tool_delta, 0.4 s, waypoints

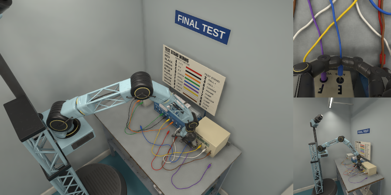R 253 1301 841, 1 100 1, -68 0 74, 0, tips 0 -13 158, 30 120 160, 0 7 161, -30 111 167. Camera 1326, -3 69 72, 100 4 0

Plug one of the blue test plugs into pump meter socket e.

R494501494500500499500t500504498i500498502m500493496r500499501
